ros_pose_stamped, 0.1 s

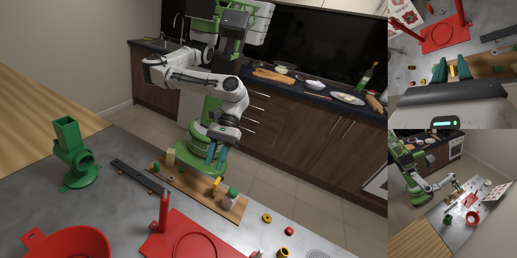R 832 383 149, 67 14 -73, 0 -98 -19, 27. Base. Camera 1241 504 547, -74 -38 -56, -53 83 14
pose: {position: {x: 0.8317, y: 0.3825, z: 0.1491}, orientation: {x: -0.930, y: 0.035, z: -0.355, w: 0.088}}
gripper: {position: 0.0265}
base: {forward: 0.0000, left: 0.0000, turn_left: 0.000}

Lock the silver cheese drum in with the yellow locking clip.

pose: {position: {x: 0.8217, y: 0.4028, z: 0.1317}, orientation: {x: -0.936, y: 0.001, z: -0.352, w: 0.033}}
base: {forward: 0.0000, left: -0.0001, turn_left: 0.000}
